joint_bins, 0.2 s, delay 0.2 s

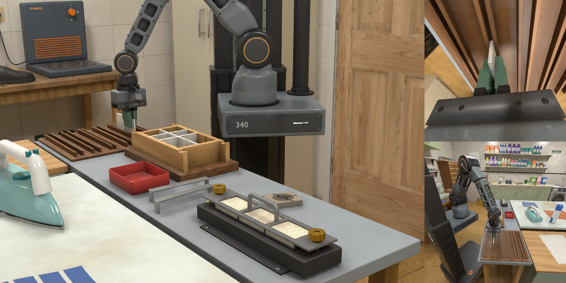R joints 89 31 121 0 28 58, 66 -385 46, 0 0 -100, 54 -84 0, 5. Torso joints 506. Base. Camera 1791 -193 460, -96 3 -27, 4 100 -2

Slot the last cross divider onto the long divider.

110 106 142 128 136 134 0 128 128 128 128
